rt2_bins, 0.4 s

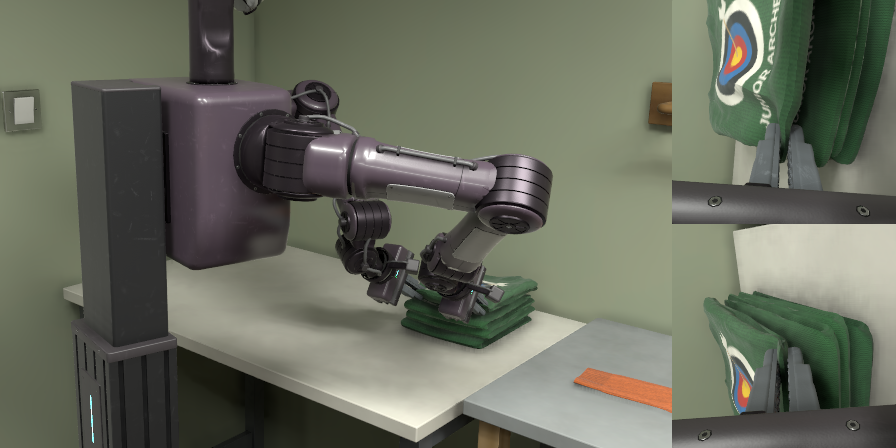R 563 -123 861, 78 26 -57, -55 -18 -82, 7. L 517 10 861, 82 9 -56, -54 -18 -82, 6. Base. Camera -585 -1222 1422, 57 78 -25, 81 -58 2

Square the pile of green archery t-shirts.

0 126 127 127 128 128 128 245 127 128 127 128 128 128 247 128 128 128
